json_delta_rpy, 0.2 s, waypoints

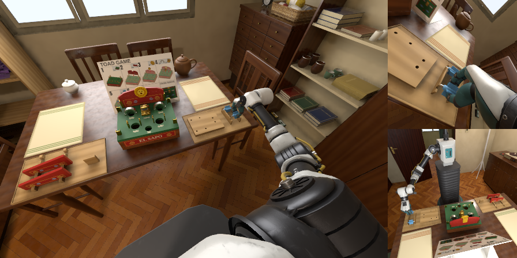R 494 -577 73, 0 0 -100, 99 -15 0, 11, tips 15 31 124, 23 58 126, 6 57 125, -10 42 56, -22 42 51. Base. Head -30 48. Camera 76 -45 684, 55 -33 -77, -50 -87 1

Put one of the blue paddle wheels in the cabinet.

{"arm": {"position": {"x": 0.1, "y": 0.3, "z": 0.6}, "rotation": {"roll": 0.1, "pitch": 0.0, "yaw": 0.0}, "grip": 0.00, "thumb": {"thumb_x": 1.4, "thumb_y": 12.8, "thumb_z": -3.0}, "index": {"index_x": -1.5, "index_y": -8.9, "index_z": -2.9}, "middle": {"middle_x": 0.0, "middle_y": -5.0, "middle_z": -2.1}, "ring": {"ring_x": 0.0, "ring_y": 0.9, "ring_z": -0.9}, "little": {"little_x": 0.6, "little_y": -0.8, "little_z": 0.5}}, "base": {"forward": 0.2, "left": 0.1, "turn_left": 0.0}, "head": {"pan": 0.1, "tilt": 0.0}}
